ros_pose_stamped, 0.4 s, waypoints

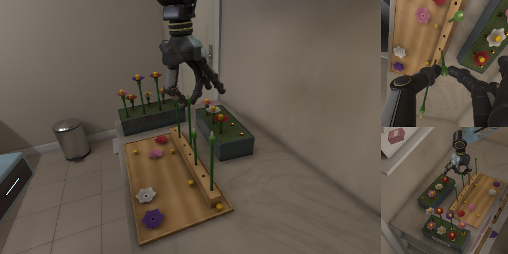R 625 288 243, 4 0 -100, 88 47 4, 10, tips 0 -18 175, 30 108 169, 0 15 177, -30 110 169. Camera 543 -266 479, 13 85 -51, 98 -18 -5
pose: {position: {x: 0.6249, y: 0.2876, z: 0.2427}, orientation: {x: 0.516, y: 0.856, z: 0.012, w: 0.018}}
gripper: {position: 0.0101}
thumb: {thumb_x: 0.0000, thumb_y: -0.0181, thumb_z: 0.1749}
index: {index_x: 0.0303, index_y: 0.1081, index_z: 0.1688}
middle: {middle_x: 0.0000, middle_y: 0.0153, middle_z: 0.1770}
ring: {ring_x: -0.0303, ring_y: 0.1099, ring_z: 0.1690}

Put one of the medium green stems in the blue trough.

pose: {position: {x: 0.6554, y: 0.3625, z: 0.2941}, orientation: {x: 0.432, y: 0.895, z: -0.031, w: 0.105}}
gripper: {position: 0.0000}
thumb: {thumb_x: 0.0000, thumb_y: -0.0052, thumb_z: 0.1698}
index: {index_x: 0.0303, index_y: 0.0953, index_z: 0.1759}
middle: {middle_x: 0.0000, middle_y: -0.0041, middle_z: 0.1683}
ring: {ring_x: -0.0303, ring_y: 0.1084, ring_z: 0.1704}
